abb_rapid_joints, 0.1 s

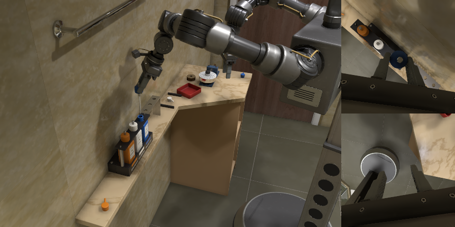R joints 108 4 -107 103 -71 14 -35, 467 -30 1012, 0 0 -100, 69 -73 0, 52. L joints 123 40 -129 95 -76 -5 7, 608 448 1095, 32 35 -88, 74 -68 0, 33. Torso joints 768. Base. Camera -192 1318 1743, 50 -67 -55, -80 -60 0
T_ROB_R: MoveAbsJ [108.1,3.9,-107.0,103.0,-70.7,14.2,-34.7], vmax, fine, tool0;
T_ROB_R: g_MoveTo 52.1;
T_ROB_L: MoveAbsJ [123.1,40.1,-128.8,94.9,-75.5,-4.6,6.9], vmax, fine, tool0;
T_ROB_L: g_MoveTo 32.9;
Set_torso [768.0];
Set_base [0.0,0.0,0.0];

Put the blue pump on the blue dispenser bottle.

T_ROB_R: MoveAbsJ [108.1,3.9,-107.0,103.0,-70.6,14.2,-34.7], vmax, fine, tool0;
T_ROB_L: MoveAbsJ [123.0,40.1,-128.8,94.9,-75.4,-4.7,6.9], vmax, fine, tool0;
T_ROB_L: g_MoveTo 23.8;
